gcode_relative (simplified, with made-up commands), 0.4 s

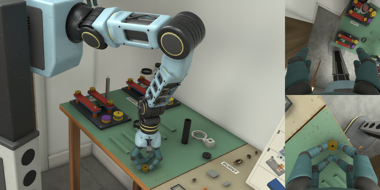R 128 -400 21, 0 0 -100, -53 85 0, 19, tips 19 -17 130, 19 18 131, -19 5 130, -19 -5 130. L 397 106 438, 0 0 -100, 0 -100 0, 112, tips 19 66 131, 19 -66 131, -19 -66 131, -19 66 131. Base. Camera -737 -825 759, 79 42 -45, 50 -86 8

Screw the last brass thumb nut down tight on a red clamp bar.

T1 G91 G1 X39.6 Y8.0 Z28.2 A0.0 B0.0 C20.2 S4.2
